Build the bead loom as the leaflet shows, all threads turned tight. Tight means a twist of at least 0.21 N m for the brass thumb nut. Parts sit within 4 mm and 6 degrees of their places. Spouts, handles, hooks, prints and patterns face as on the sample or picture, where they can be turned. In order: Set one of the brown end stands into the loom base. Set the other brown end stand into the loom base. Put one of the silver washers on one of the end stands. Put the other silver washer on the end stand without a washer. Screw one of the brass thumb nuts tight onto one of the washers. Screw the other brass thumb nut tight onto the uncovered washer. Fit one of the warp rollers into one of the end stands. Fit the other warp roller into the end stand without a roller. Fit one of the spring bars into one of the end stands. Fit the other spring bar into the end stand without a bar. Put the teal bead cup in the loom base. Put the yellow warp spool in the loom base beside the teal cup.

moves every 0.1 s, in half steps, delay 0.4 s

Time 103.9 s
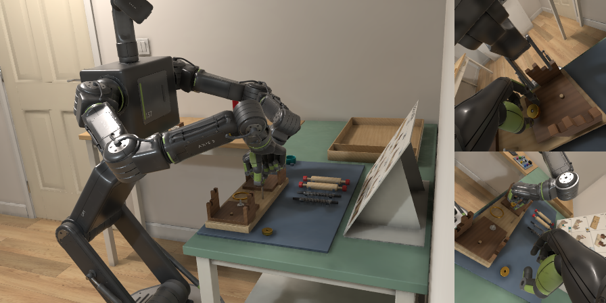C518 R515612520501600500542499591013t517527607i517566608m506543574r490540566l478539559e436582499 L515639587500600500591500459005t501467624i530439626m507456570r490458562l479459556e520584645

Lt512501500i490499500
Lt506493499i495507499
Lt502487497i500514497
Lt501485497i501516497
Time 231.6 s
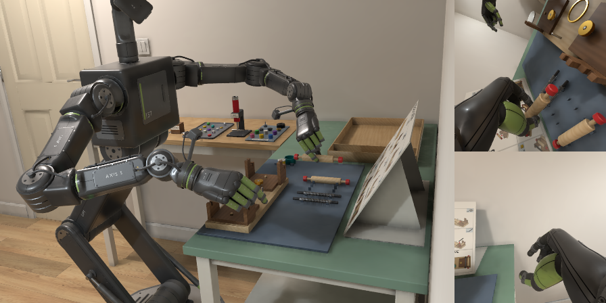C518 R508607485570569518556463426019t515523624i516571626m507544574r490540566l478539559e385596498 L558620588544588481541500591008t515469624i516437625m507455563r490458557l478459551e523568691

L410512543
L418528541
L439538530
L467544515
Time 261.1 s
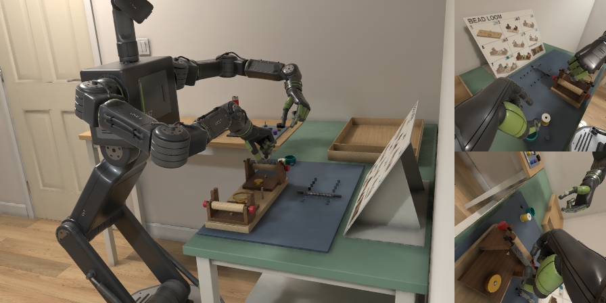C518 R524625597543589483540499592011t518528606i518565608m507544574r490541565l479540559e459583517 L548613652453581465441501581016t515475624i515431626m506456574r490460566l478461559e495567730

R576506448
R575516450500500496500
R571532454499500494500
R554552465
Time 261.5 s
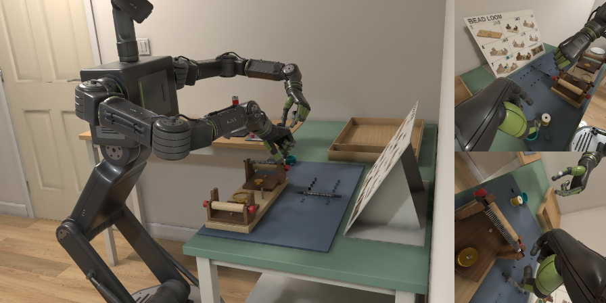C518 R540624587543588482540499592011t518528606i518565608m507544574r490540566l478539560e460579517 L548613652453581465441501581016t515475624i515431626m506456574r490460566l478461559e495567730

R537566478499498497500
R520564487
R507550493499500497500
R501528498
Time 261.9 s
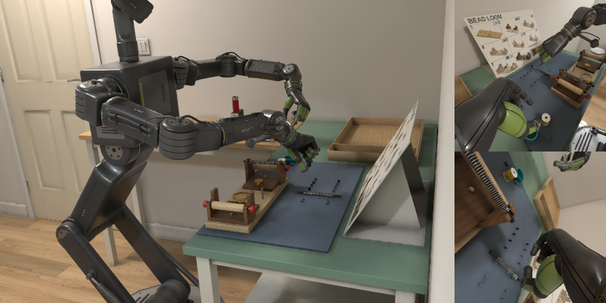C518 R556630576546587482539498592011t518528606i518565608m507544574r490540566l478539560e463580521 L548613652453581465441501581016t515475624i515431626m506456574r490460566l478461559e495567730

hold
hold
R496498500
hold
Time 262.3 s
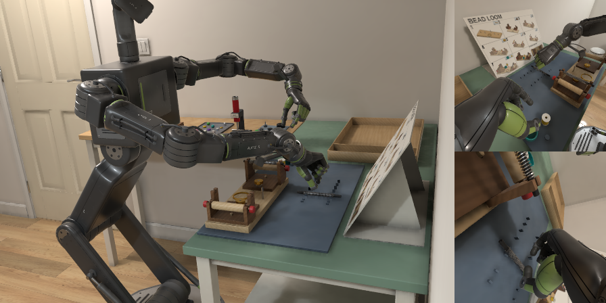C518 R561643574546587482539498592011t518528606i518565608m507544574r490540566l478539560e465587527 L548613652453581465441501581016t515475624i515431626m506456574r490460566l478461559e495567730

hold
R499500497498502499500
R500504496
R500506496
R499508497
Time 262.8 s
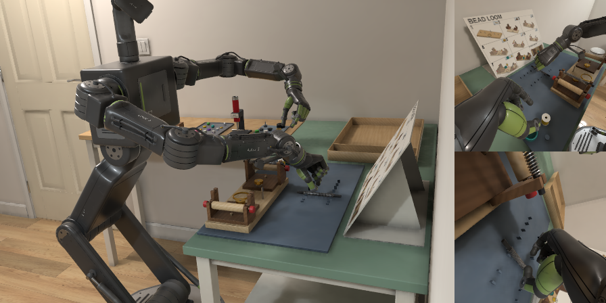C518 R561643574547587482539498592011t518528606i518565608m507544574r490540566l478539560e464588527 L548613652453581465441501581016t515475624i515431626m506456574r490460566l478461559e495567730

R500508500
R500508500
R498508499e506498506
R498508499
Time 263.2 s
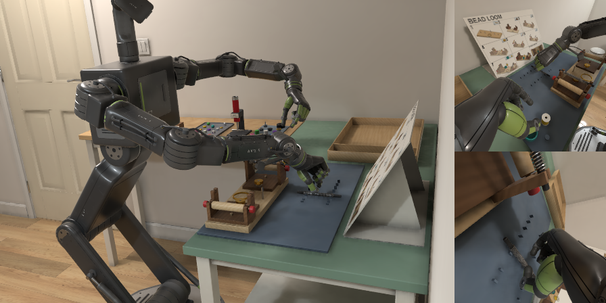C518 R561645573547586481540499592011t518528606i518565608m507544574r490540566l478539560e465589528 L548613652453581465441501581016t515475624i515431626m506456574r490460566l478461559e495567730

R499508497
R498508499
R498508499
R498508499
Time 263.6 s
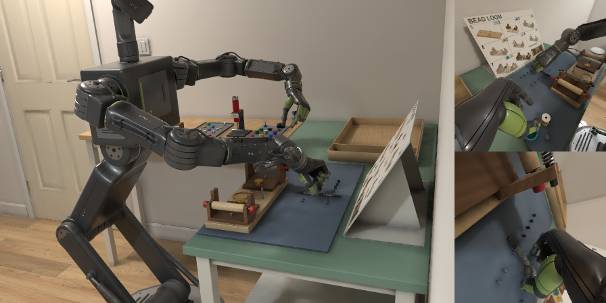C518 R562647573547586481540499592011t518528606i518565608m507544574r490540566l478539560e465589529 L548613652453581465441501581016t515475624i515431626m506456574r490460566l478461559e495567730

R497508501
R498498499
hold
hold
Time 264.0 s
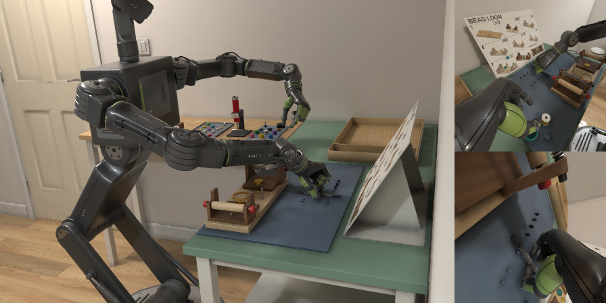C518 R562649573547586481540499592011t518528606i518565607m507544574r490540566l478539560e465590530 L548613652453581465441501581016t515475624i515431626m506456574r490460566l478461559e495567730

R496498500i499501501
hold
hold
Rt500503500i500497500
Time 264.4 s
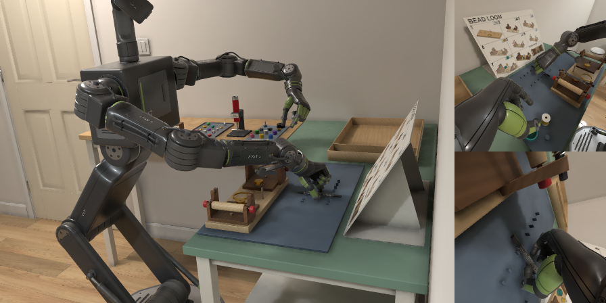C518 R562650573547586481540499592011t518528606i518565607m507544574r490540566l478539560e465591530 L548613652453581465441501581016t515475624i515431626m506456574r490460566l478461559e495567730

Rt500505500i501495500
hold
Ri501495500
Rt500497500i500495500
Ri500495500
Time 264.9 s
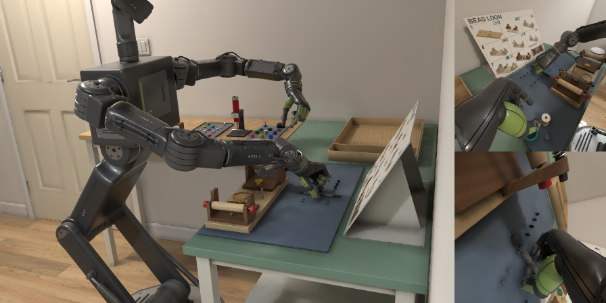C518 R562649573547586481540499592010t518529606i517565608m507544574r490540566l478539560e465591530 L548613652453581465441501581016t515475624i515431626m506456574r490460566l478461559e495567730

Ri500495500
Ri501495500
Ri501495500
Ri501495500
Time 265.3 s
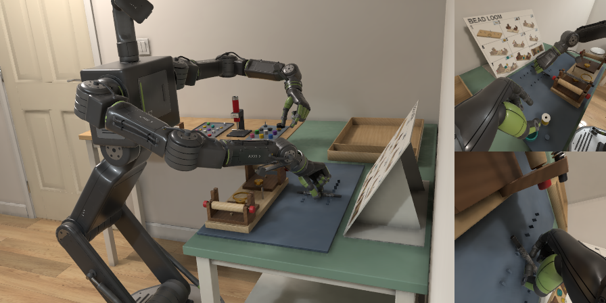C518 R562649573547586481540499592005t517532606i518560608m507544574r490540566l478539560e465591530 L548613652453581465441501581016t515475624i515431626m506456574r490460566l478461559e495567730

Rt500502500i500498499
Rt500504499i500497498m500500498r500500498l500500498
Rt501507497i501495496m500500497r500500497l501500497
Ri501494496
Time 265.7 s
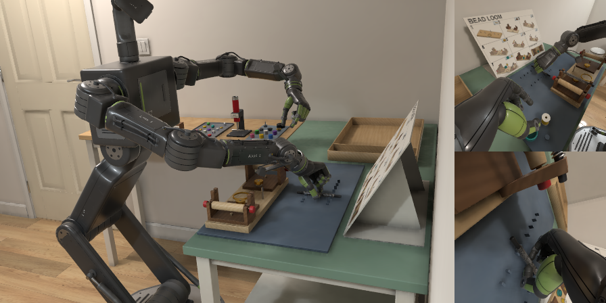C518 R562649573547586481540499592005t517529606i519555608m507544574r490540566l478539560e465590530 L548613652453581465441501581016t515475624i515431626m506456574r490460566l478461559e495567730

Rt501506497i502492496m500500497r500500497l501501497
Rm500500497r500500497
Rm500500497l500500498
Rm500500497r500500497l500500498
hold
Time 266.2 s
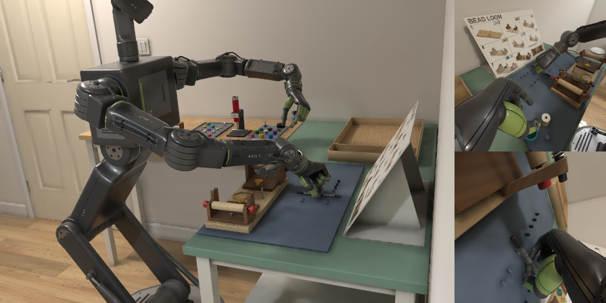C518 R562649573547586481540499592002t518533606i519555608m507544571r490540563l479539557e465590530 L548613652453581465441501581016t515475624i515431626m506456574r490460566l478461559e495567730

Rt499505497m500500497r500501497l500501498
R496496500
R496486500m500500497l500501498
R498474499m500501498r499501498
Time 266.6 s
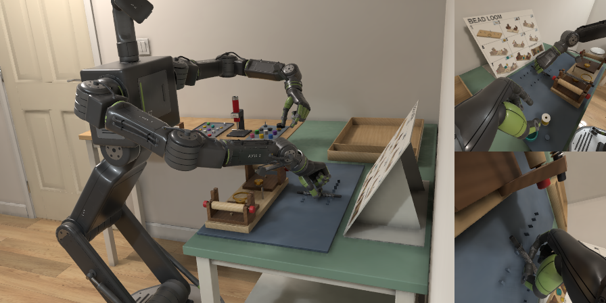C518 R562649573547586481540499592001t519533607i520555608m507544567r490540559l479540554e465590530 L548613652453581465441501581016t515475624i515431626m506456574r490460566l478461559e495567730

R497462498
R487448494t500502498i499493497m500501499l500501499
R475436487t501500498i499495497r500502500
R449442476500502500500m500500501r500501501l500500501
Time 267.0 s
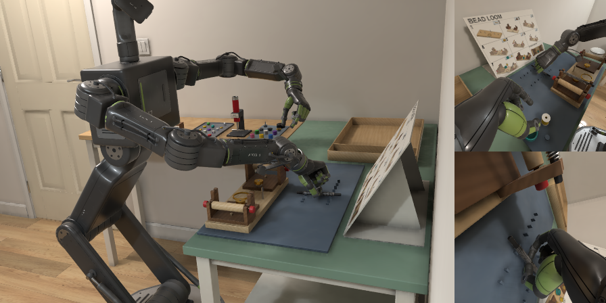C518 R562648573547586481540499592001t518533607i521555609m507544564r490541557l478541552e465590529 L548613652453581465441501581016t515475624i515431626m506456574r490460566l478461559e495567730

R424456463
R410468456t500502498i501494497m500499502r500500501e437478423
R405474456t499503498m500500501
R405478456502500501500t499504498i501493497m500500499r500500499
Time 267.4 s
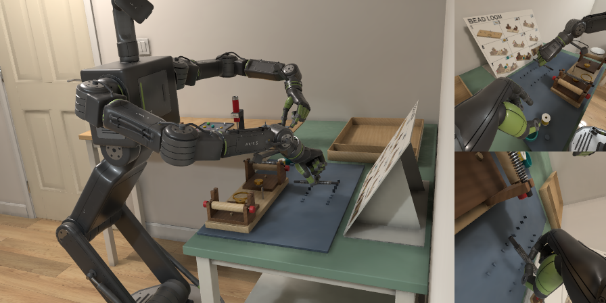C518 R559636571547586481540499592002t518533607i519555609m507545563r490542556l478542551e464585524 L548613652453581465441501581016t515475624i515431626m506456574r490460566l478461559e495567730

R407478457t500505497i502493496l501500499
R405478456t500505497i502492495r500501499
R405478456i502491494r500501499
R405478456
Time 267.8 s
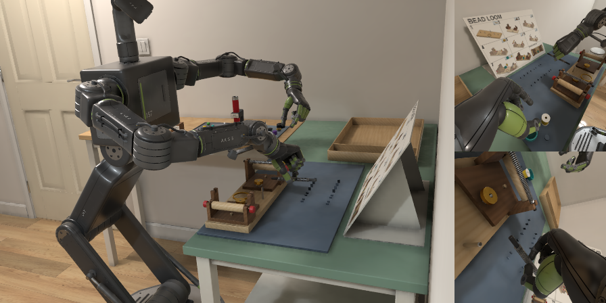C518 R537629561547586480540499591002t518532607i519555609m507544565r490542557l478541552e446580504 L548613652453581465441501581016t515475624i515431626m506456574r490460566l478461559e495567730

R405480456i501492495m500501499
R408484455
R411488457502500501500
R433502468
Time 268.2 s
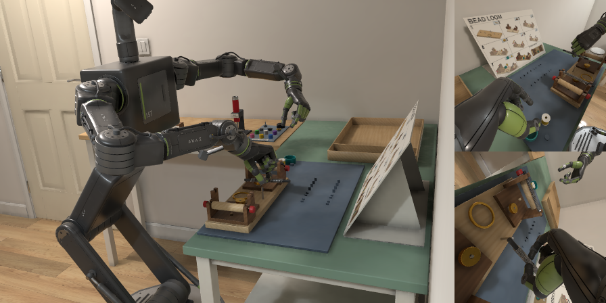C518 R519625553547586480541498591001t518533607i520555609m507545563r490543556l479541551e431578496 L548613652453581465441501581016t515475624i515431626m506456574r490460566l478461559e495567730

R458518481
R479518492t500503497
Rt500501498i499494496
Rt500500499i499495497m500499501
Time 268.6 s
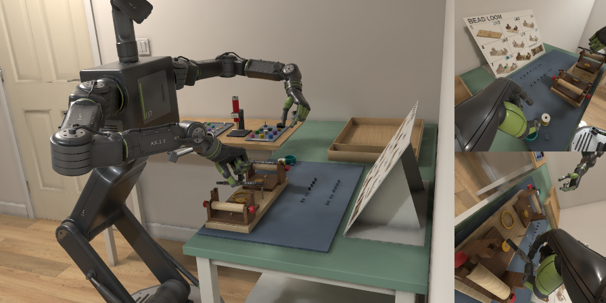C518 R500622543547586481541498591002t518533607i521555609m507545563r490543556l479541551e410573489 L548613652453581465441501581016t515475624i515431626m506456574r490460566l478461559e495567730

Rm500499502r500499501l500500501
Rr500499502
Rm500500502l500500502
R499498497501502506500
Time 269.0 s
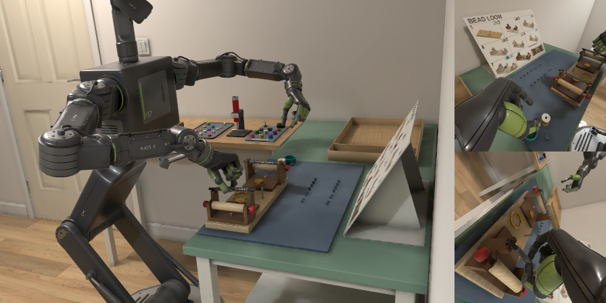C518 R497626542547586481541498591002t518533607i520555609m507545563r490543556l479541551e403573489 L548613652453581465441501581016t515475624i515431626m506456574r490460566l478461559e495567730

R500498496504502512500e514492499
R502502497504502509500
R498506499
R496508500
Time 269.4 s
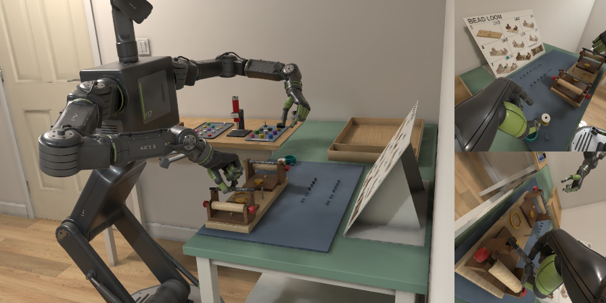C518 R497626542546586481541498591002t518532607i519555609m507545565r490542558l478541553e403573489 L548613652453581465441501581016t515475624i515431626m506456574r490460566l478461559e495567730

R497506501
R498508499
R497508501
R497504501
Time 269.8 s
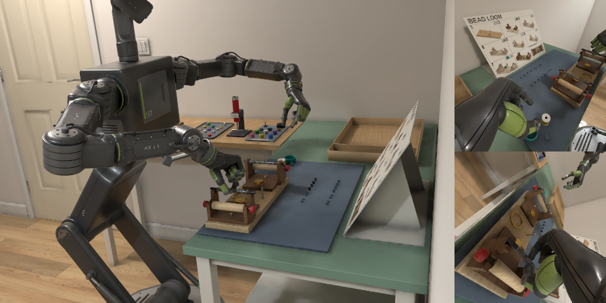C518 R497627541541589482542499591002t518532607i519555609m507545565r490542558l478541553e406572489 L548613652453581465441501581016t515475624i515431626m506456574r490460566l478461559e495567730

hold
hold
Ri501497498
Rt500501500i500499500
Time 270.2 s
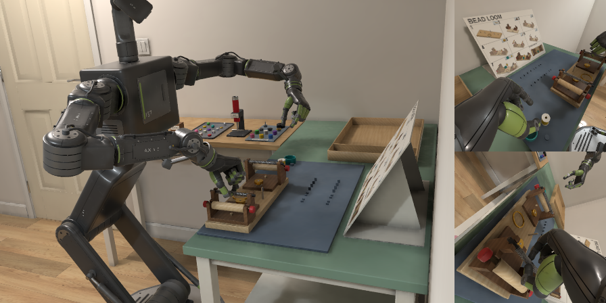C518 R497629541542589482542499591002t518532607i519555608m507545565r490542558l478541553e406573489 L548613652453581465441501581016t515475624i515431626m506456574r490460566l478461559e495567730

Rt500498500i500502500
Rt500496500i499504500
Rt500493501i499509499m500500501r500500501l500500501
Rt500495500m500499505r500499504
Rt499501500m500499507r500499505l501498505
Rt500504499i500501500
Rm499500504r500499503
Rr500500502l500500502
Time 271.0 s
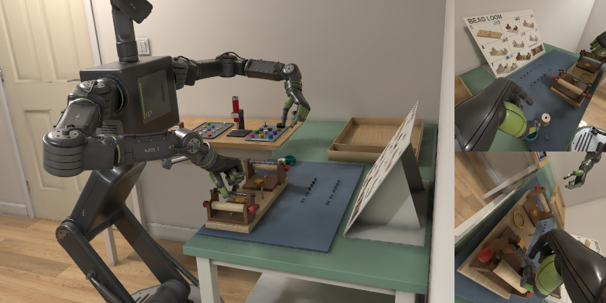C518 R497629541541589482542499591008t518528607i518559608m507545565r490542558l478541553e406573489 L548613652453581465441501581016t515475624i515431626m506456574r490460566l478461559e495567730

Rr500500502
Rm500500501r500500502l500500501
hold
hold
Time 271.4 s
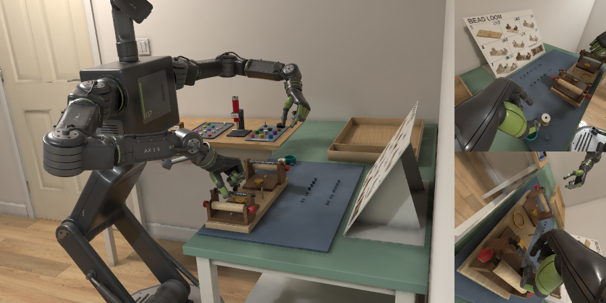C518 R497629541541589482542499591009t518530607i518564608m506544573r490541564l479539558e406573489 L548613652453581465441501581016t515475624i515431626m506456574r490460566l478461559e495567730

R498482499 L500512500t500509500i500492499
R498462499 L503530502t500514500i500486499
R498442499 L507550504i500488500
R498432499 L508564502i500493500
R498440499499500502500 L508572502500500500500
R498454499 L506570501
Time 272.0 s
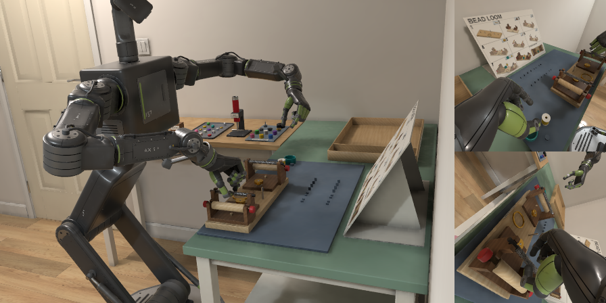C518 R497627541542589482542499591008t518530606i518564608m506543574r490540566l479539559e406573489 L548614652453581465441501581018t515476624i515430626m506456574r490460566l478461559e495568730

R498474499 L502556501
L497538498
L497518498
hold
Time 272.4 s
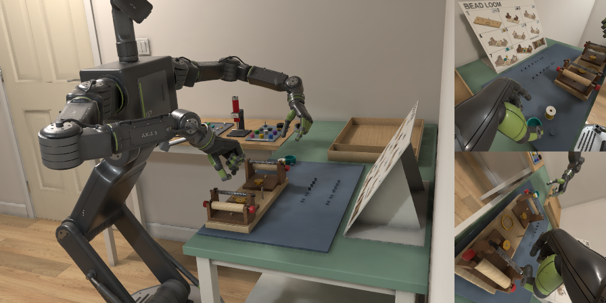C518 R497615541541589482542499591008t518530606i518564608m506543574r490540566l479539559e405569488 L550627653453581465441501581036t515488624i515418625m506456574r490460566l478461559e498572727

L497498501500500500500
hold
hold
R497498501 L498496499
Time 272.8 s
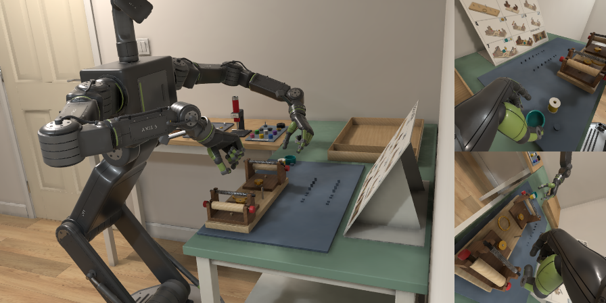C518 R497612541541589482542499591008t518530606i518564608m506543574r490540566l479539559e405568488 L551637653453581465441501581037t515489624i515417625m506456574r490460566l478461559e499575725

L496506500
L493524500
L493538500
L492542498
R498498499 L492530498
L494512499
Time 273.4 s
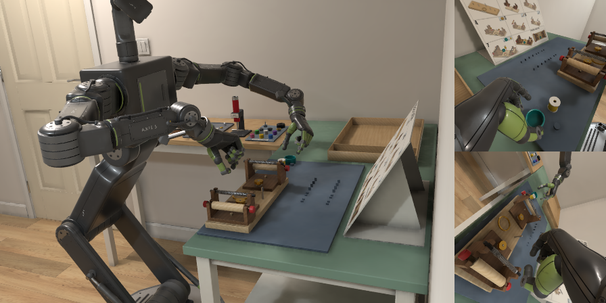C518 R497612541541589482542499591008t518530606i518564608m506543574r490540566l479539559e405568488 L550638653453581465441501581037t515489624i515417625m506456574r490460566l478461559e499575725

hold
L498498499
hold
Lt500494500i500505500
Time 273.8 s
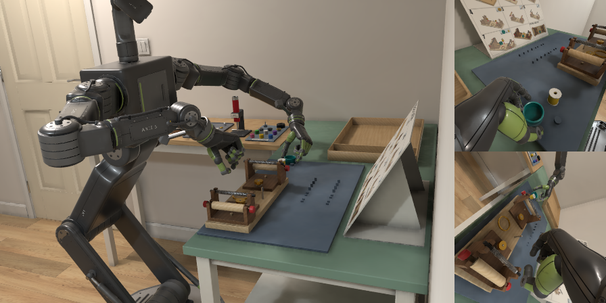C518 R497612541541589482542499591008t518530606i518564608m506543574r490540566l479539559e405568488 L549646652453581465441500581037t515489624i515417625m506456574r490460566l478461559e500579724

hold
Li500505500
Lt500496500i500505500
Lt500497500i500505500
Lt500497500i500505500
Lt501500500i500501500
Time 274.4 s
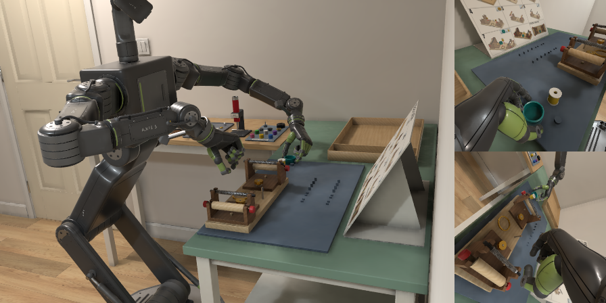C518 R497612541541589482542499591008t518530606i518564608m506543574r490540566l479539559e405568488 L549646652453581465441500581031t515485624i515421625m506456574r490460566l478461559e500579724

Lt500496500i500503500
Lt501492499i501508499m500500497r500500497l501500498
Lt500491499
Lt500490498i501510498m500500497r500500497l501500497
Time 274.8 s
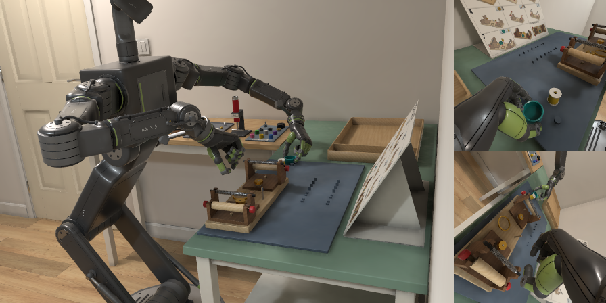C518 R497612541541589482542499591008t518530606i518564608m506543574r490540566l479539559e405568488 L549646652453581465441500581026t515482624i515425625m506456574r490460566l478461559e500579724

Lm500500497r500500497
Lm500500497r500500497l500500498
Lt501491499m500500497r500500497l500500498
Lm500500497r500500497l500500498
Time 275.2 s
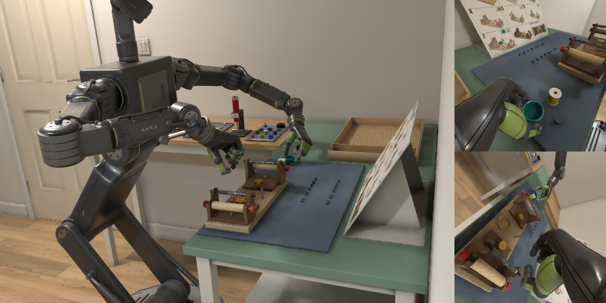C518 R497612541541589482542499591008t518530606i518564608m506543574r490540566l479539559e405568488 L549646652453581465441500581025t515481624i515426625m506456572r490460564l479460558e500579724

L500486504
L504468509m500500497r500499498l500499498
L505442515
L505418519m500500497r499499498l500499498
L506400518e492460516
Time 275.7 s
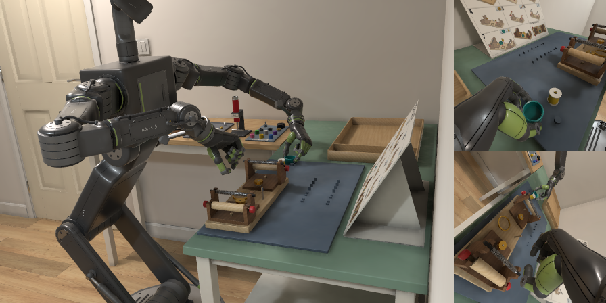C518 R497612541541589482542499591008t518530606i518564608m506543574r490540566l479539559e405568488 L549646652453581465441500581024t515481624i515427625m506456567r491460559l479460554e500579724

L500392507502500501500
L489400484m500499499r500498499l500499499
L470420453
L454448429
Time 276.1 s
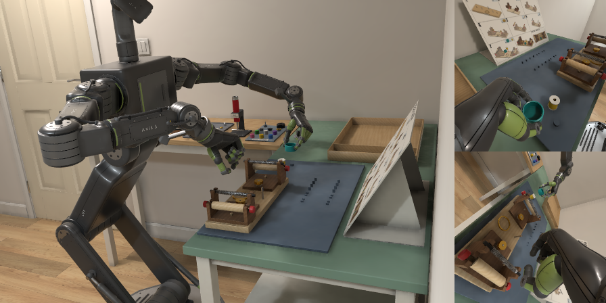C518 R497612541541589482542499591008t518530606i518564608m506543574r490540566l479539559e405568488 L551632656453581465441501581024t515481624i515427625m506456564r490459557l478459552e498574727

L446480415
L445502407
L441510405
L440510407
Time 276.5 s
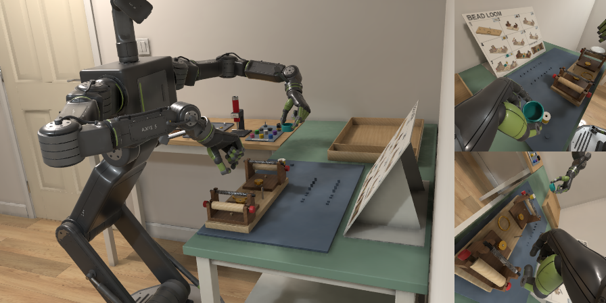C518 R497612541541589482542499591008t518530606i518564608m506543574r490540566l479539559e405568488 L547613650453581466441500581025t515481624i515427625m506455563r490458556l478458551e496568730

L442510408e528510473
L442512408e536506464
L442512408
L442512408
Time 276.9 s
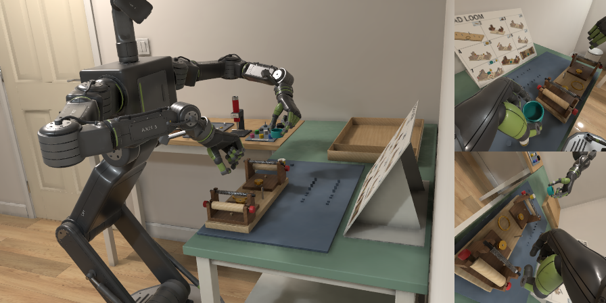C518 R497612541541589482542499591008t518530606i518564608m506543574r490540566l479539559e405568488 L535614630452581466441500581025t515481624i515427625m506455563r490457556l478458551e498569727

L443508409
L443510409
L443510409
L442516410
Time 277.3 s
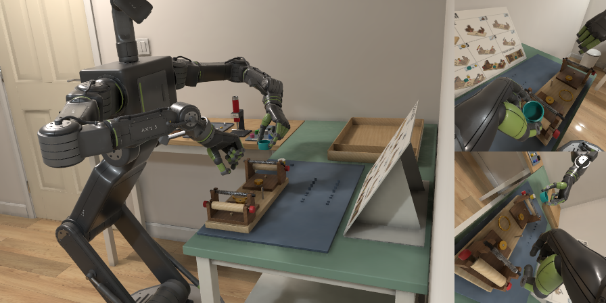C518 R497612541541589482542499591008t518530606i518564608m506543574r490540566l479539559e405568488 L523617610452581466441500581025t515481624i515427625m506455563r490457556l478458551e506571719

L446526413
L454546427
L466570448
L480576471e496546465
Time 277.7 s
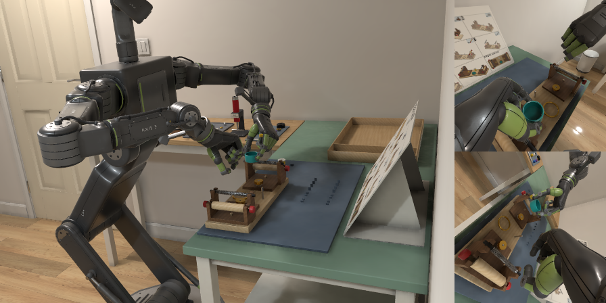C518 R497612541541589482542499591008t518530606i518564608m506543574r490540566l479539559e405568488 L510619589452581466442500581025t515481624i515427625m506455563r490457556l478458551e516576704

Re498496499 L492562490
L499538502
L500516504
hold
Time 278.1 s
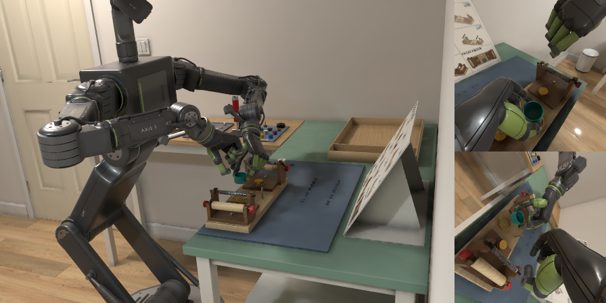C518 R497612541541589482542499591008t518530606i518564608m506543574r490540566l479539559e405568488 L501632575452581466442500581025t515481624i515427625m506455563r490457556l478458551e520586688

hold
Lt500490498
hold
L501498503
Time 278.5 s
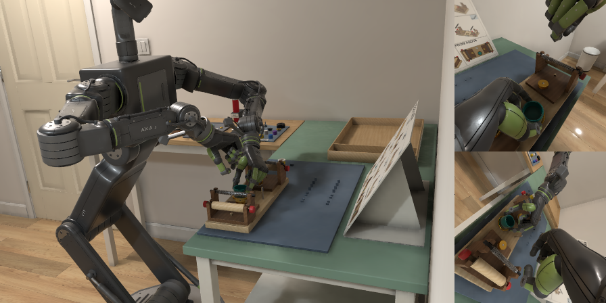C518 R497612541541589482542499591008t518530606i518564608m506543574r490540566l479539559e405567488 L501639574452581466441500581025t515481624i515427625m506455563r490457556l478458551e518590686

L502498504
hold
hold
hold
L497498501499500497500
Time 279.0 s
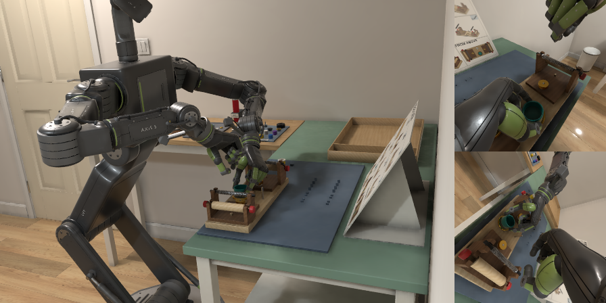C518 R497612541541589482542499591008t518530606i518564608m506543574r490540566l479539559e405567488 L501639574452581466441500581025t515481624i515427625m506455563r490457556l478458551e518590686

L497498498496498495500
L495500497
L496506500498500499500
L497510501
L497510501
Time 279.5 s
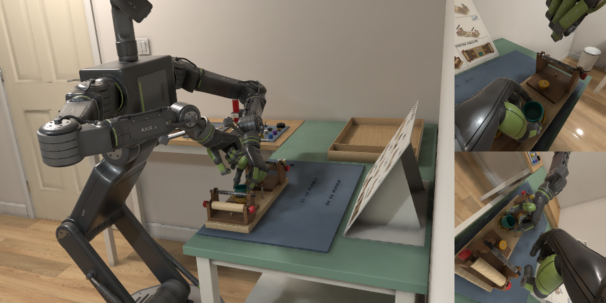C518 R497612541541589482542499591008t518530606i518564608m506543574r490540566l479539559e405567488 L501639574453581465441501581025t515481624i515427625m506455563r490457556l478458551e518590687

L499506502
hold
hold
Lt500496500i501505500
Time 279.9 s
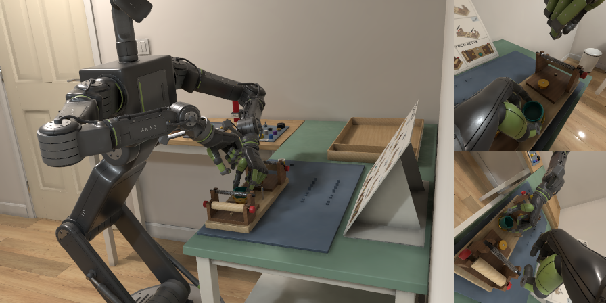C518 R497612541541589482542499591008t518530606i518564608m506543574r490540566l479539559e405567488 L501641573454581464441503581025t515481624i515427625m506455563r490457556l478458551e517592686

Lt499500500i500501500
Lt500502500i500498500
Lt500504500i500496500
Lt500505500i500495500
Lm500500501
Lt500502500m500501505r500502503l500501501
Li500499500m500502507r500502506l501502505
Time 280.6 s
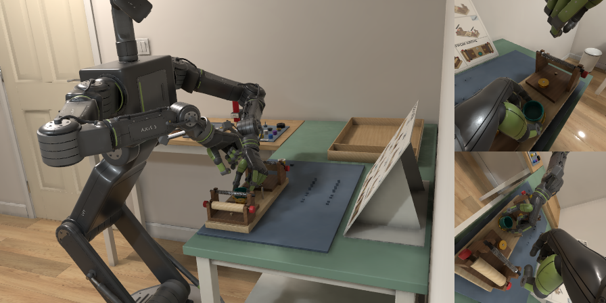C518 R497612541541589482542499591008t518530606i518564608m506543574r490540566l479539559e405567488 L501641574454581464441503581027t515482624i515425625m506455563r490457556l478458551e517593686

Li500499500m500502508r500501505l500502504
Lm500500506r500500503l501501506
Lm500500504r500500502
Lm500499503r500500502l501501504
